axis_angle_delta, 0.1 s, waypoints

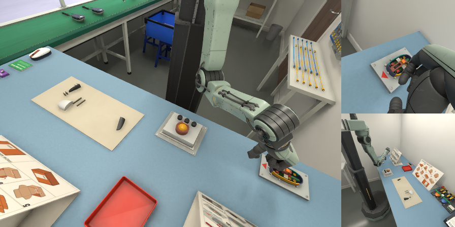R 488 225 114, -4 -6 -100, 3 100 -7, 15, tips 22 32 129, 23 81 130, 8 52 90, -13 48 79. Base. Camera 746 -151 621, -64 6 -76, -4 99 11

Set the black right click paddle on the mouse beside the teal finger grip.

position: -1.4 -8.3 0.8; rotation: -0.10 0.03 -1.00 29.1; gripper: 1.6; thumb: 0.0 0.0 0.0; index: 0.0 0.0 0.0; middle: 0.0 0.0 0.0; ring: 0.0 0.0 0.0
base: 0.0 0.0 0.0
